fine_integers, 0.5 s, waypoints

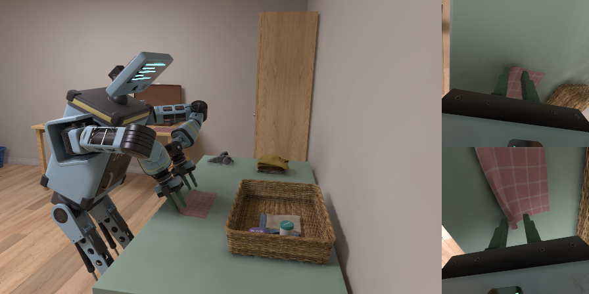R 409 -111 34, 46 4 -89, 89 -1 46, 30. L 396 132 31, 46 2 -89, 88 16 45, 24. Base. Camera 811 -1305 622, -18 95 -25, 98 19 1
40908,-11078,3426,19757,19653,5186,3049,39552,13220,3108,17768,21090,4546,2365,0,0,0

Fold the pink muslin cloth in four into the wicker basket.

38082,-11064,3750,19898,19927,4920,3749,37465,13345,3331,17964,21334,4264,3465,-8,6,0
